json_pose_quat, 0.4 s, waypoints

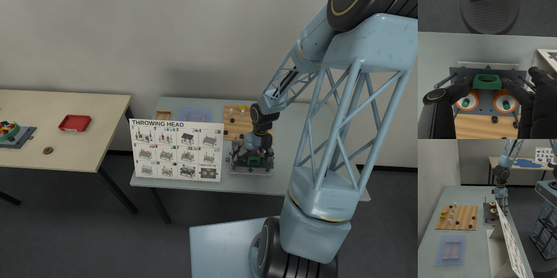R 485 -76 930, -10 -1 -100, 20 98 -3, 51, tips 0 -39 175, 30 95 176, 0 36 178, -30 102 174. Base. Camera 15 194 1714, 61 -8 -79, -12 -99 0
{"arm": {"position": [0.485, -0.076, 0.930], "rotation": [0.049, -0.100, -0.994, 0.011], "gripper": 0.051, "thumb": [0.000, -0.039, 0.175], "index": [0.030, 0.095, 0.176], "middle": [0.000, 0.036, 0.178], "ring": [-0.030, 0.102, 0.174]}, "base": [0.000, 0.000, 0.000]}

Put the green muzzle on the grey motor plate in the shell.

{"arm": {"gripper": 0.053, "thumb": [0.000, -0.040, 0.175], "middle": [0.000, 0.037, 0.178], "ring": [-0.030, 0.103, 0.174]}}
